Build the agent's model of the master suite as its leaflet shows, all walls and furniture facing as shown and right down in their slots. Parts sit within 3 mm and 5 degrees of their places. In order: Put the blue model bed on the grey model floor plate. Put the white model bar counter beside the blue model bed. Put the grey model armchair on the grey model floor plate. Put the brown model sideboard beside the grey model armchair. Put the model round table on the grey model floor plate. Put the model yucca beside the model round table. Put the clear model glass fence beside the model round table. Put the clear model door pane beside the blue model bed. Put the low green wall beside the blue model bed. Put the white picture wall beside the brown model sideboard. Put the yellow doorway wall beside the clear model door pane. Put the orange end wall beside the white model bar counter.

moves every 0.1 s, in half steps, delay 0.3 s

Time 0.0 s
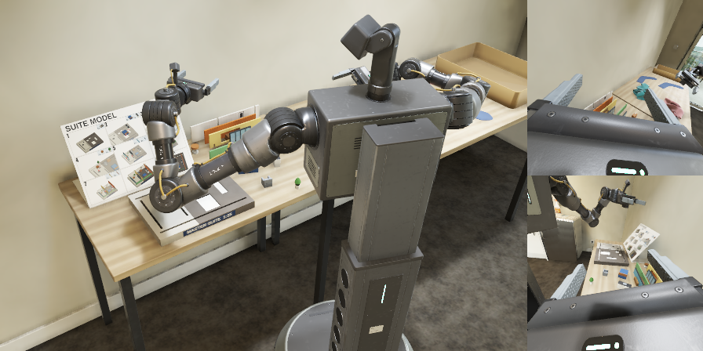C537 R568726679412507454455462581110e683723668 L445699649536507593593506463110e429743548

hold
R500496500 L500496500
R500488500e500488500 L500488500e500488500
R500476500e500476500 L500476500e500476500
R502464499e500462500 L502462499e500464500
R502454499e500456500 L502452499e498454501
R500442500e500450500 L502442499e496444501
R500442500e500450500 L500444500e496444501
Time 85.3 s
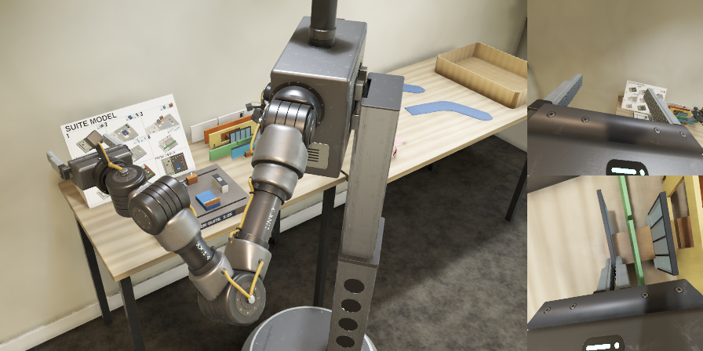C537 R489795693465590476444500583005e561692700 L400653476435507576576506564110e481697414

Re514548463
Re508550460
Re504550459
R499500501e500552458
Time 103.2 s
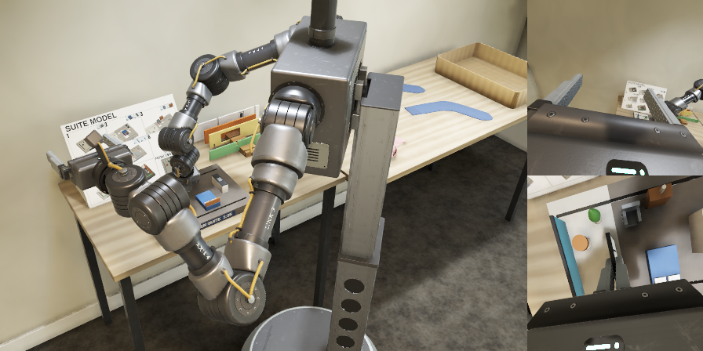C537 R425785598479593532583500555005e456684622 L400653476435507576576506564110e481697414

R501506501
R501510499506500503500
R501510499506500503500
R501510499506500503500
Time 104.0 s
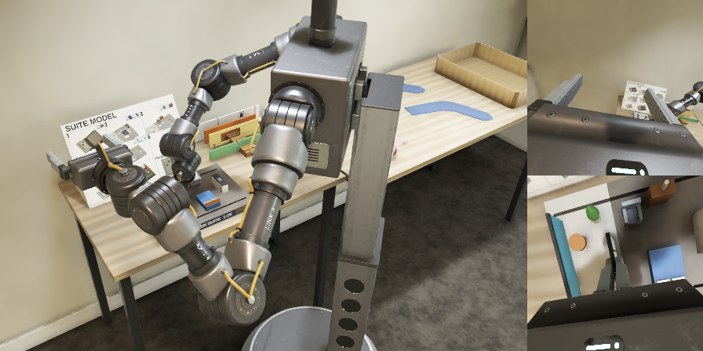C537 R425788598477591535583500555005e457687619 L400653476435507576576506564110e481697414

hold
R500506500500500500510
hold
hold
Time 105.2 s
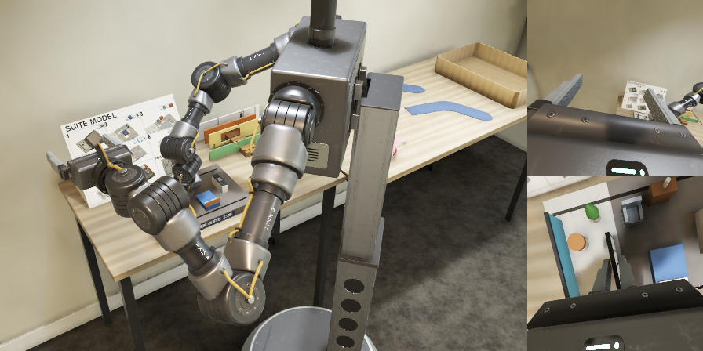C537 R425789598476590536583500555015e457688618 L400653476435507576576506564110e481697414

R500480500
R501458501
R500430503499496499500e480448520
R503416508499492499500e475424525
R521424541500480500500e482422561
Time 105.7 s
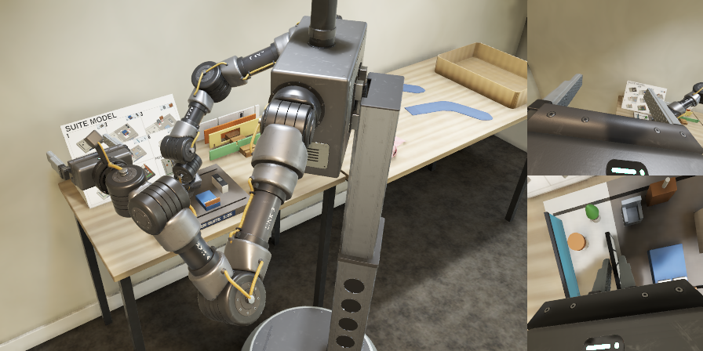C537 R425788598476590536583500555015e457687618 L400653476435507576576506564110e481697414

R544448581500468500503e497436605
R559476610501460499500
R567494623500456497504
R571504622499452499500e565498673
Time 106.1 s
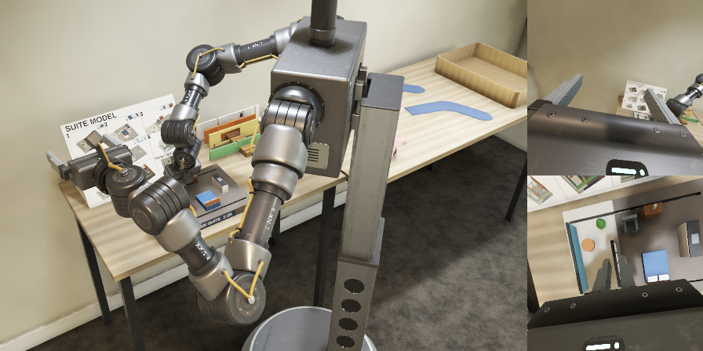C537 R427774600474590534580500560015e453675624 L400653476435507576576506564110e481697414

R569504617499450499500e596508689
R568504613499448499500e625504689
R561502609500450500503
R559502602500450500500
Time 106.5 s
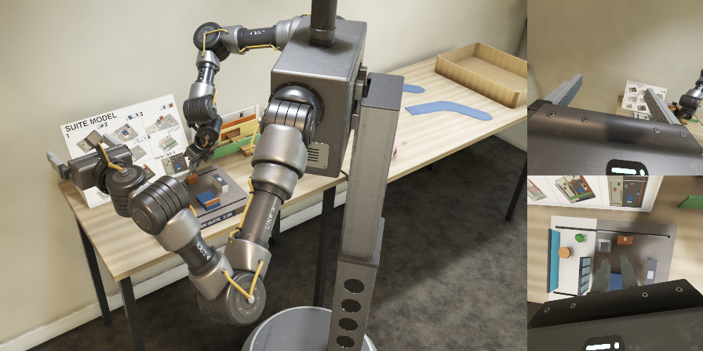C537 R438771623466591525559500581019e459669653 L400653476436507576576506564110e481697414

R559502602499450499500
R559502605497448500500e685484614
R562502607497446500500e702494595
R568502616499444501500e702498569
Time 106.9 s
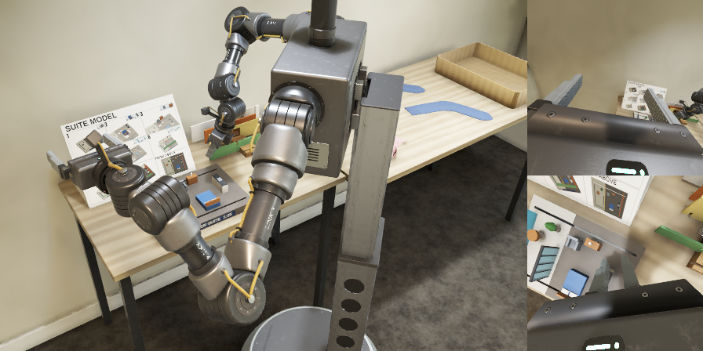C537 R451771644460591513528499596022e484668687 L400653476436507576576506564110e481697414

R571502619499444501500e670486542
R569504620499448501500e634478524
R565506613499454501500e602480511
R561516606500458500500
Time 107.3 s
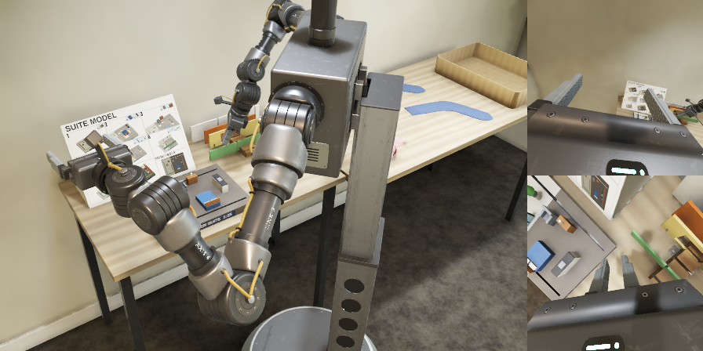C537 R463772665460592497493500600022e520666707 L400653476436507576576506564110e481697414

R548528588500460500500
R531540565501466499500
R511548537501476499500
R497548514500486500500
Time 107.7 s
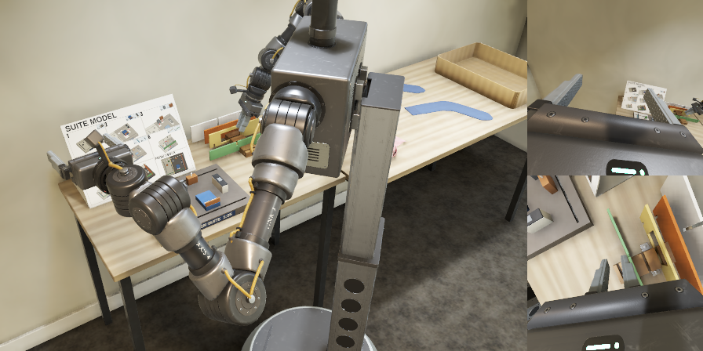C537 R476773688462591484461500592022e542663710 L400653476436507576576506564110e481697414

R492538500500494500500
R493524496
R496512496
R499506499
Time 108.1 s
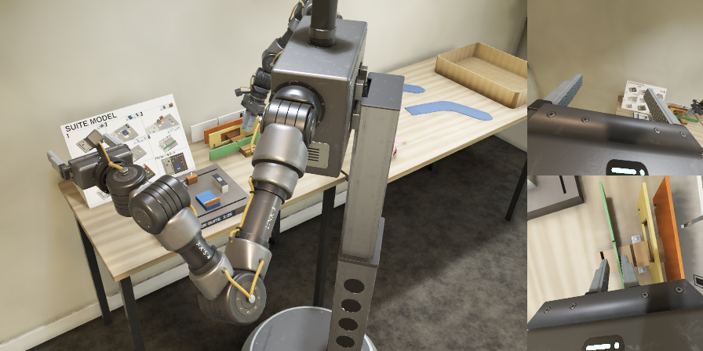C537 R479782697466591478445500584022e539666710 L400653476435507576576506564110e481697414

hold
hold
hold
R494514497
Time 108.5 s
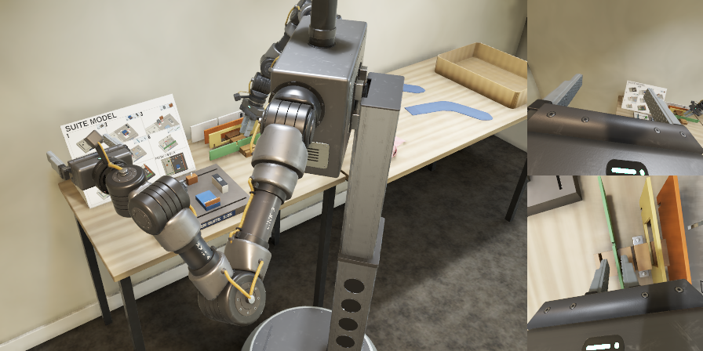C537 R478785696466591478445500583022e536669709 L400653476435507576576506564110e481697414

R490528496
R487536493
R486536492
R487530493
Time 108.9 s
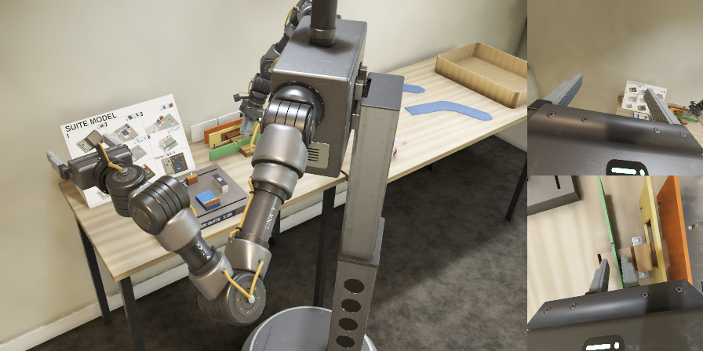C537 R478787696466591478445500583022e536669709 L400653476435507576576506564110e481697414

R493520496
R496512496
R499508499
hold
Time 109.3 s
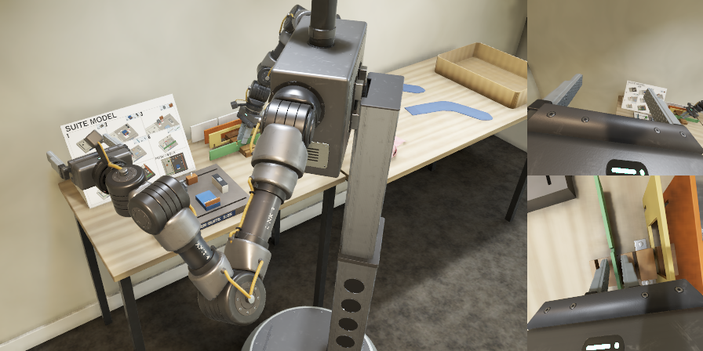C537 R475794695466591477445500583022e531675707 L400653476435507576576506564110e481697414

hold
hold
R500500500500500500478
hold
hold
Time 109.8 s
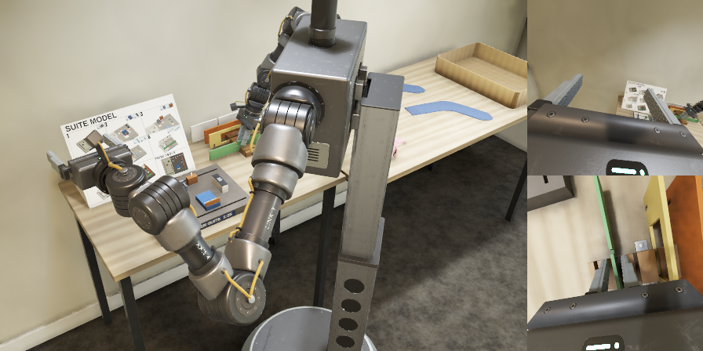C537 R475795695466591478445500583022e530676706 L400653476435507576576506564110e481697414

hold
hold
hold
hold
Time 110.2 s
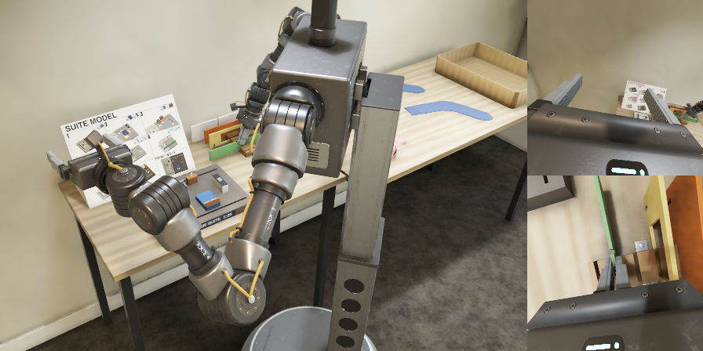C537 R475795695466591478445500583005e530676706 L400653476435507576576506564110e481697414

hold
R500480500
R499458499
R497428494
R494410483
R486404452
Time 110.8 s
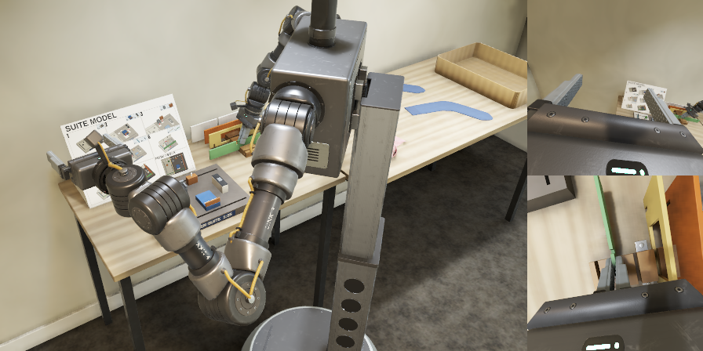C537 R475793695466591478445500583005e530675707 L400653476435507576576506564110e481697414

R475412418
R466440387e479482501
R462470374e448498496
R459490366
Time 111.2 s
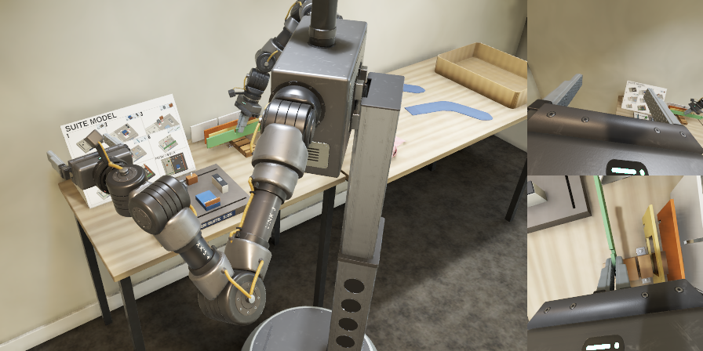C537 R473776689466591478445500583005e537666710 L400653476435507576576506564110e481697414

R458496364
R459500363
R459500363
R460500361e384534452
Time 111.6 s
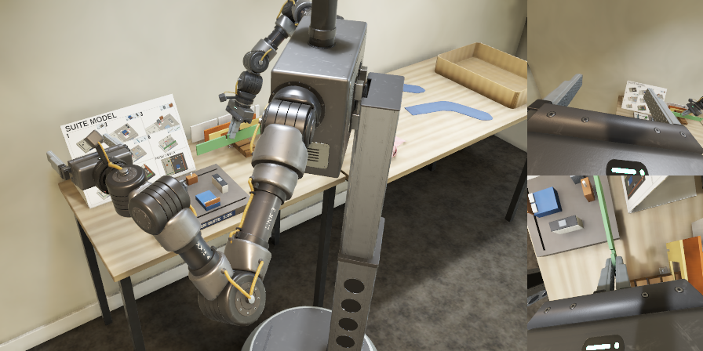C537 R466770664466592478445500583005e529664709 L400653476435507576576506564110e481697414

R459498363e378530441
R459500363e377532428
R458500361e376532412
R459500363e378528401
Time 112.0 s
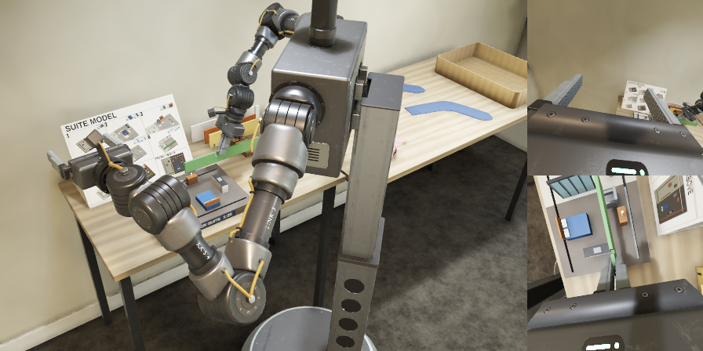C537 R458770637466591478445500583005e509672702 L400653476435507576576506564110e481697414

R459498363e384522390
R460502364e395522381
R463510373
R472534401
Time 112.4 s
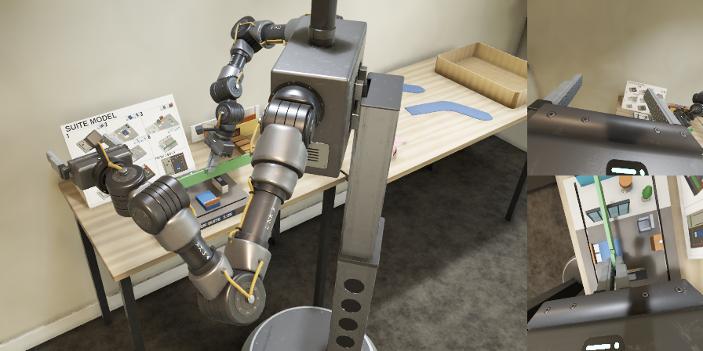C537 R450770610466591478445500583005e485677685 L400653476435507576576506564110e481697414

R482558439
R492570475
R499564493
R501548504
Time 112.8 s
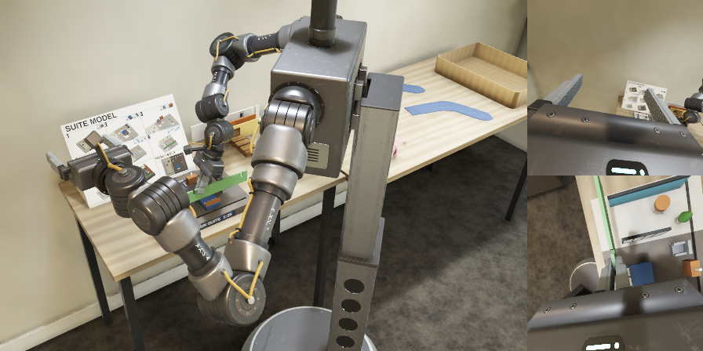C537 R444775587466592478445500583005e468683663 L400653475435507576576506564110e481697414

R501532504
R500520503
R500510500
R500504500
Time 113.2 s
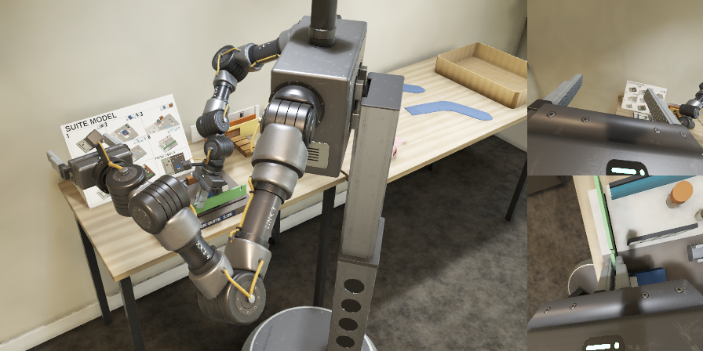C537 R443786585466591478445500583005e470692658 L400653476435507576576506564110e481697414

hold
hold
hold
hold
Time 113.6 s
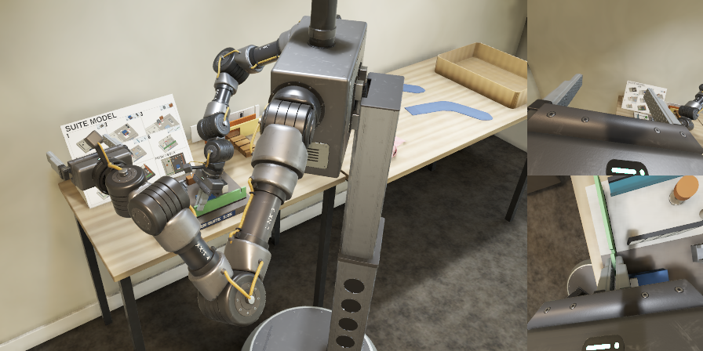C537 R443788585466591478445500583005e471694658 L400653476435507576576506564110e481697414

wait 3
R501498501501500499500
R503498503503500497500
R501502501
R500506500
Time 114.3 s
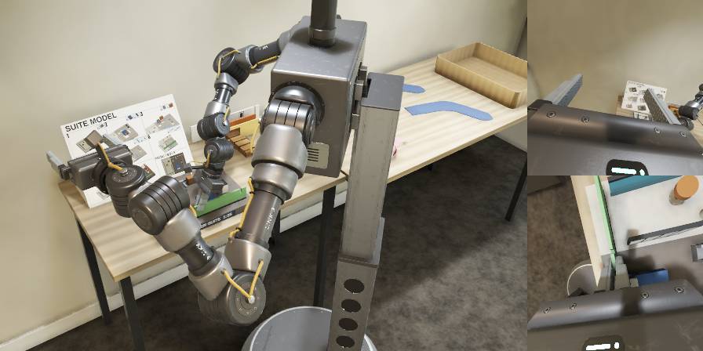C537 R443788585466591478445500583005e471694658 L400653476435507576576506564110e481697414

R500508500
R500508500
R500508500
R499506499
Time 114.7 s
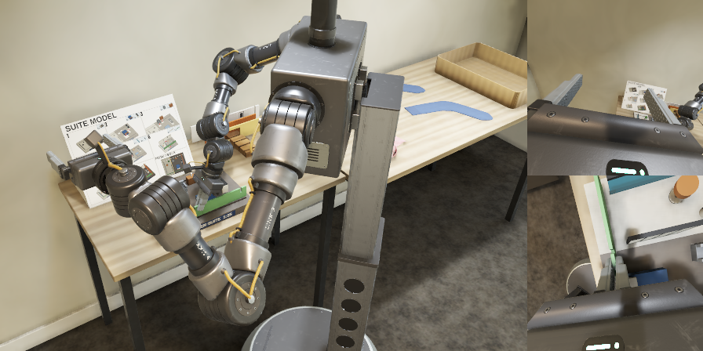C537 R443789585467592479445499583005e471694657 L400653476435507576576506564110e481697414

R499504499
R499506499
R500508500499500501500
R500512500
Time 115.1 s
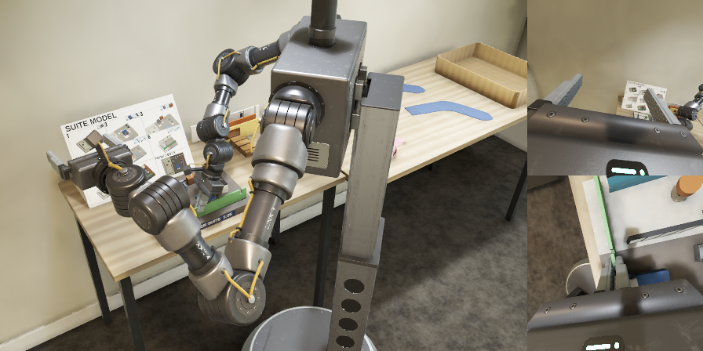C537 R443790585467592479445500583005e471695657 L400653476435507576576506564110e481697414

R501512501499500501500
R501512501
hold
hold
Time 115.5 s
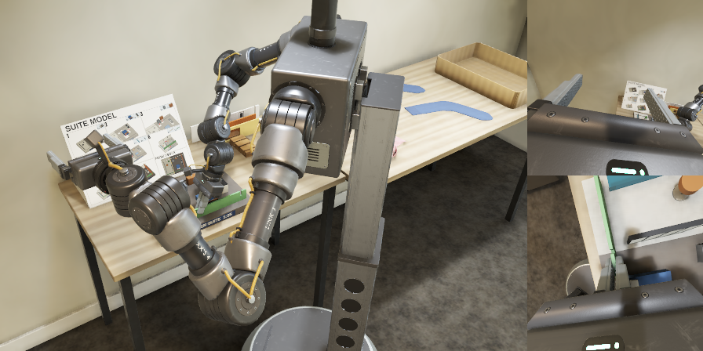C537 R443792585467592478445500583005e472696657 L400653476435507576576506564110e481697414

hold
hold
R500502500500500500510
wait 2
R500502500
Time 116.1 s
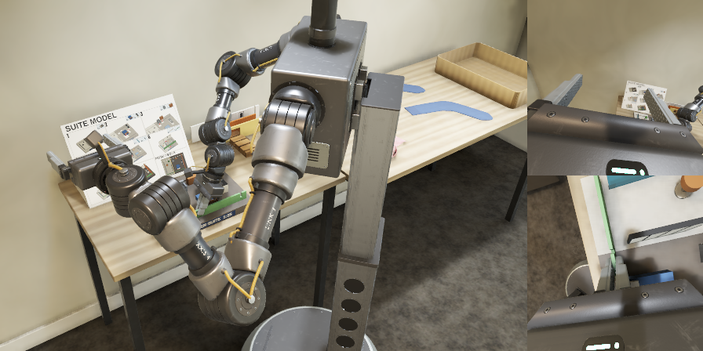C537 R443793585466591478445500583005e472697657 L400653476435507576576506564110e481697414

hold
hold
hold
R500480500
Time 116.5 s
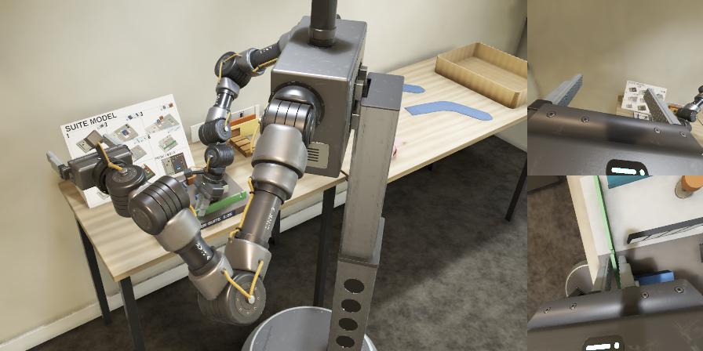C537 R443793585466591478445500583015e472697657 L400653476435507576576506564110e481697414

R501460504
R501444524e492458531
R506442551e504450552
R511458588e530454581
R516476617499500501503e555458600
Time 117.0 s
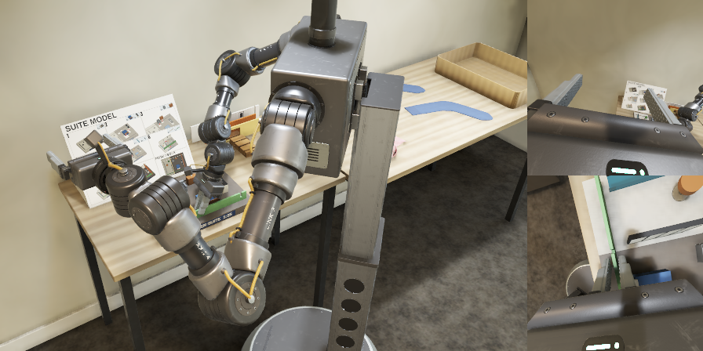C537 R443790585466591478445500583015e472695658 L400653476435507576576506564110e481697414

R518490634
R517492639
R517492639
R517492639499500501503
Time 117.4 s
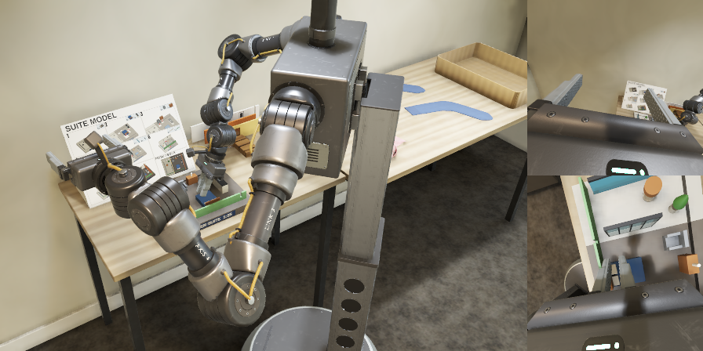C537 R445781600466591478445500583018e476686672 L400653476436507576576506564110e481697414

R517492639
R518494637e583460561
R516494640e576458551
R516494640499500501500e574462542
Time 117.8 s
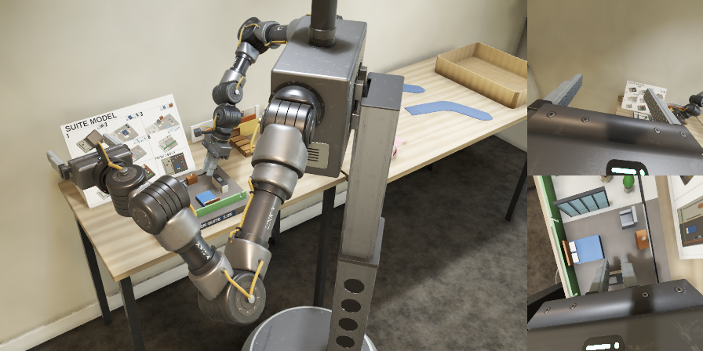C537 R448779627465591477445500583021e493679691 L400653476436507576576506564110e481697414

R516494637
R517492636
R518492637
R517492639499500501500
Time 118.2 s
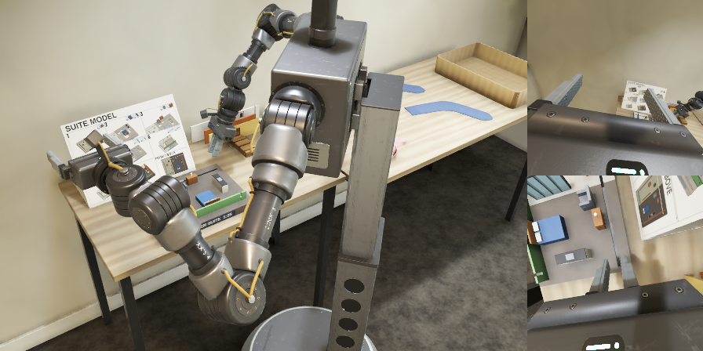C537 R451778655465590476445500583021e509671702 L400653476436507576576506564110e481697414

R516492637
R516492637500500503500
R517494636
R517494633
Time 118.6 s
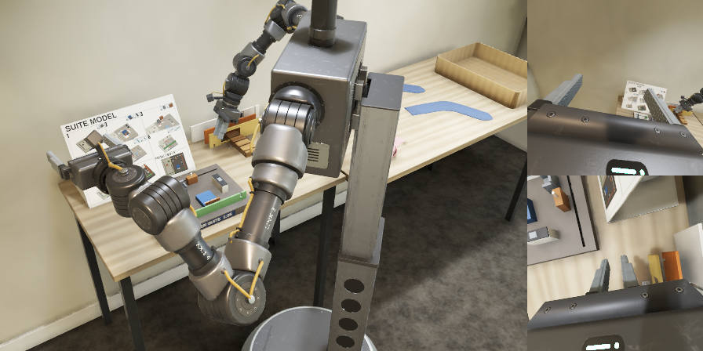C537 R454777682464590476445500583021e520667707 L400653476436507576576506564110e481697414

R514496619
R511498605500500500500
R509502582
R504502561
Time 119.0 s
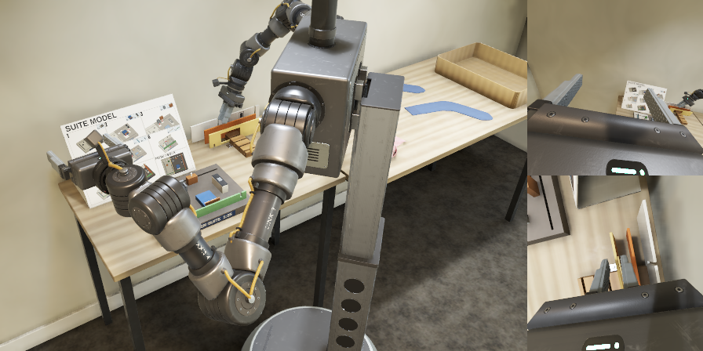C537 R457775708463590475444500583021e524666708 L400653476435507576576506564110e481697414

R501506541
R499510524
R497510511
R497508503
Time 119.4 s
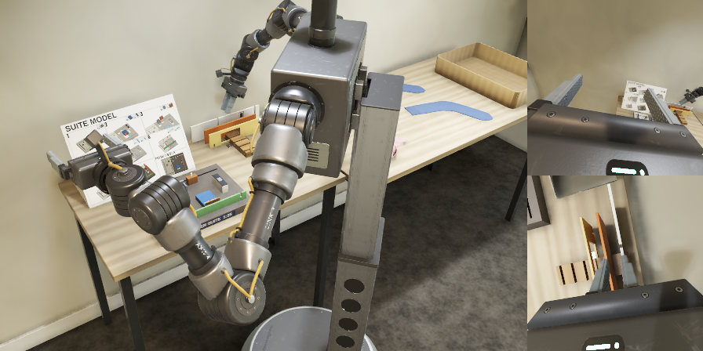C537 R458775726463589475444500583021e520670706 L400653476435507576576506564110e481697414

R497504500
hold
hold
hold
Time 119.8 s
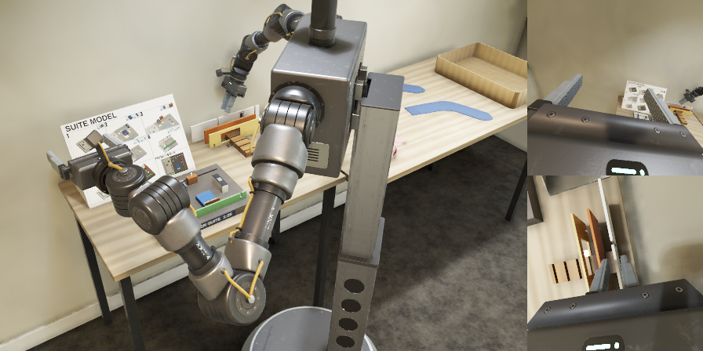C537 R458777729463589475444500583021e517673704 L400653476435507576576506564110e481697414

R493514496
R487530490
R482542487
R482542487
R484534490
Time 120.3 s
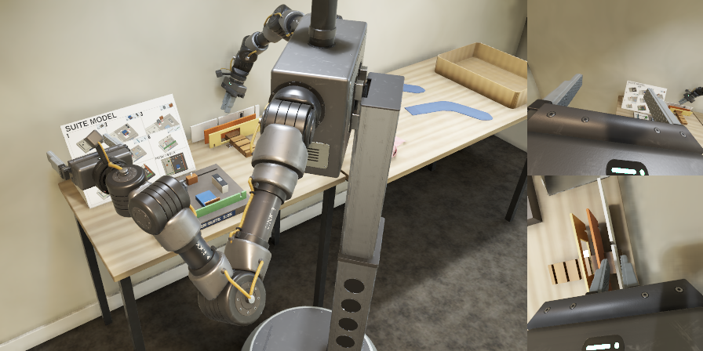C537 R458778729463589475444500583021e516674704 L400653476435507576576506564110e481697414

R490524493
R493514496
R496510496
hold
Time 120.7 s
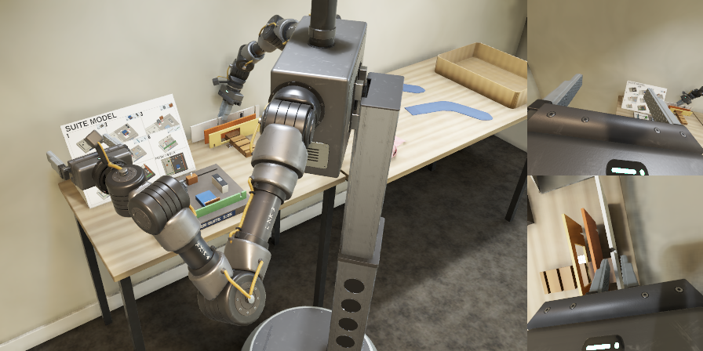C537 R454786726463590475444500583021e512682699 L400653476435507576576506564110e481697414

hold
hold
R499500501500500500479
hold
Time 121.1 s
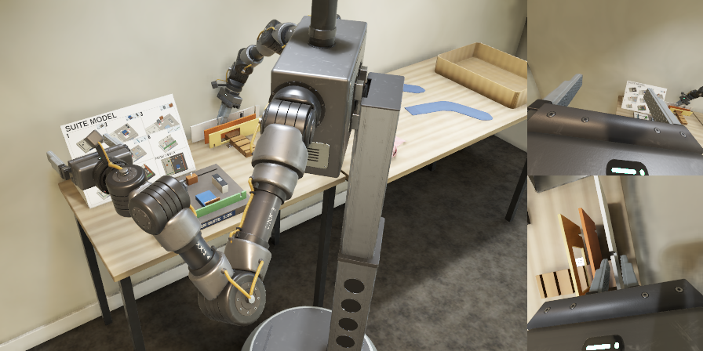C537 R453788726463590475444500583021e510685698 L400653476435507576576506564110e481697414

R500500500
hold
hold
hold
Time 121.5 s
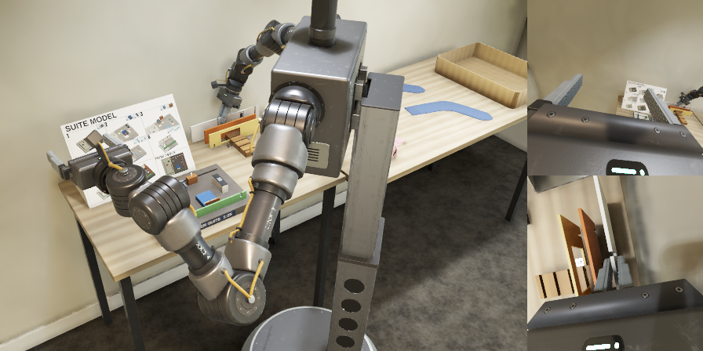C537 R453788726463590475444500583006e510685698 L400653476435507576576506564110e481697414

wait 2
R500478500
R500456500
R503426494
R508408480
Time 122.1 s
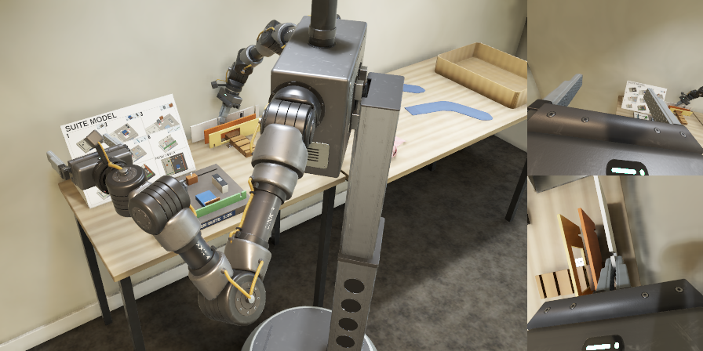C537 R453788726463590475444500583006e510685698 L400653476435507576576506564110e481697414

R521400448
R535410414
R545438384
R548468370
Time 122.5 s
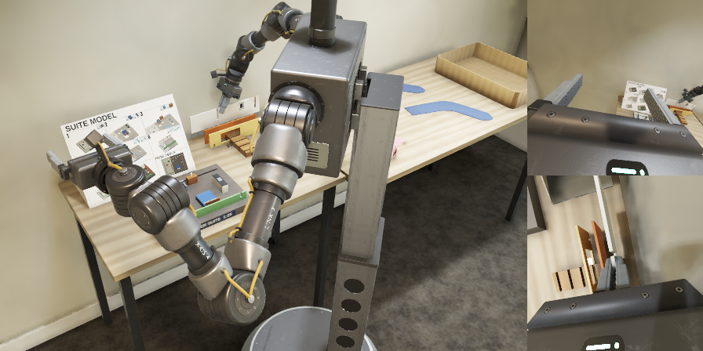C537 R454774724463590476445499583006e516672704 L400653476435507576576506564110e481697414

R542490361
R527498357
R500500359
R472500359
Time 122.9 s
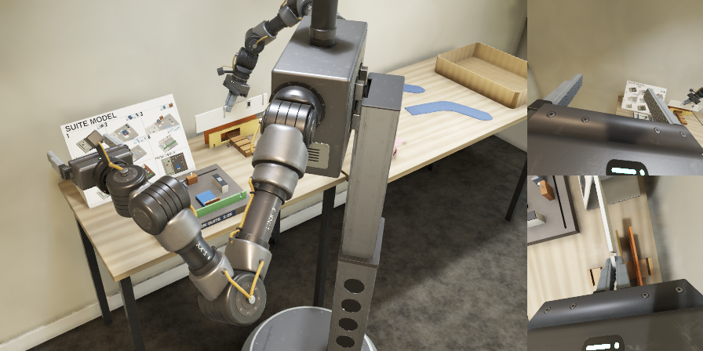C537 R463763702463590476445499583006e533659710 L400653476435507576576506564110e481697414

R445498366e417518487
R425500374e393516480
R408498388e376514469
R398500398
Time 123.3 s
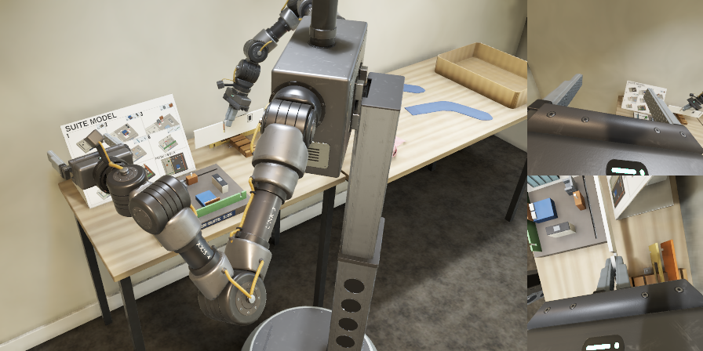C537 R462763674463590475445500583006e534660710 L400653476435507576576506564110e481697414

R390498404
R388500408
R390506410
R394516414
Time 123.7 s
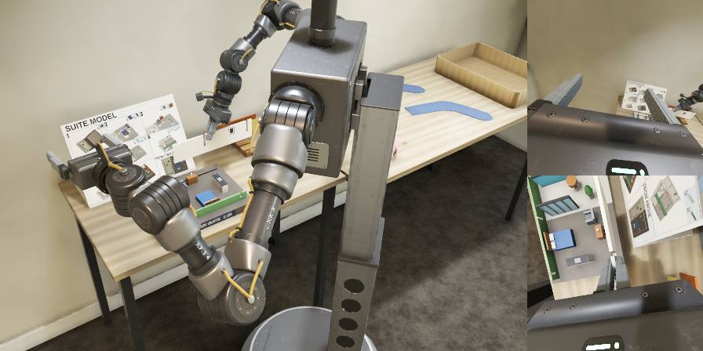C537 R444763652463590475444500583006e511663704 L400653476435507576576506564110e481697414

R408536425e407532421
R428554442e426538427
R453564465
R477562483
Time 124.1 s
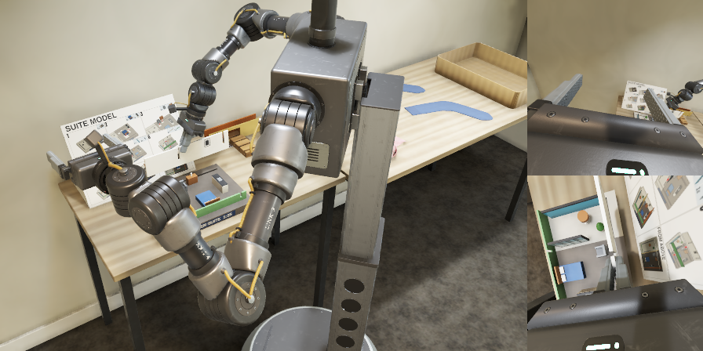C537 R423766634463590475444501583006e488668691 L400653476435507576576506564110e481697414

R493546496
R499532501
R500520503
R501512501
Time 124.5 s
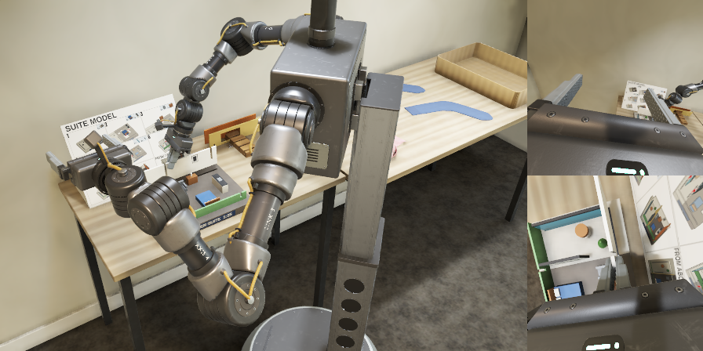C537 R414777627463590475444500583006e477676678 L400653476435507576576506564110e481697414

hold
hold
hold
hold
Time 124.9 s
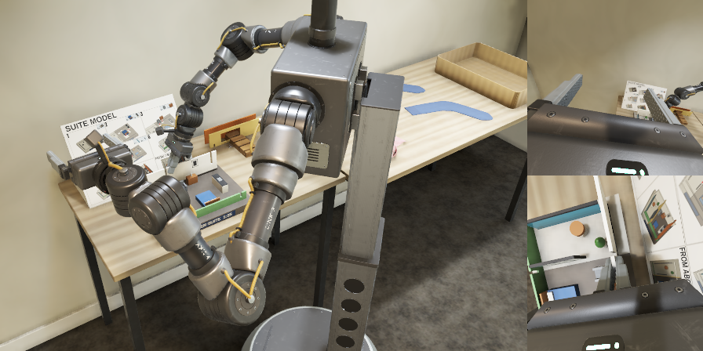C537 R414781627463589475444500583006e477679676 L400653476435507576576506564110e481697414

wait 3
R501498501501500499500
R500498503503502497500
R500502503
R500506500
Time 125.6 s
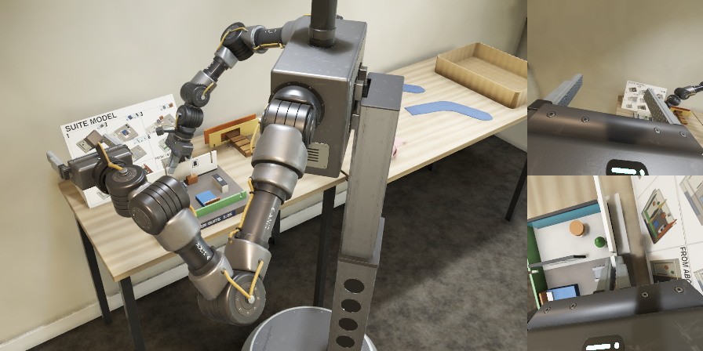C537 R414781627463590475444500583006e477680676 L400653476435507576576506564110e481697414

R501510499
R501508499
R499506499
R496504499
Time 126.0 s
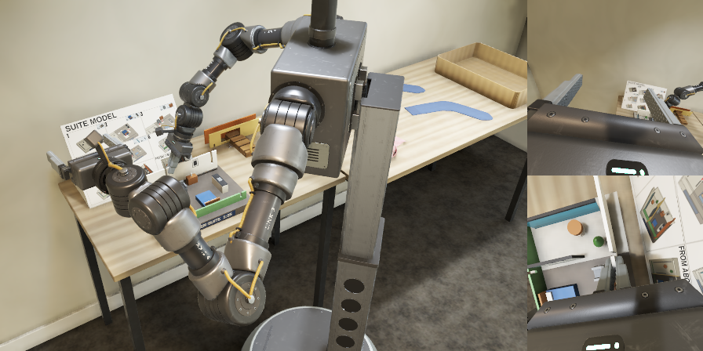C537 R414782628464590477445500584006e476679676 L400653476435507576576506564110e481697414

R496504499
R500506500
R500508500499500501500
R501512501499500501500
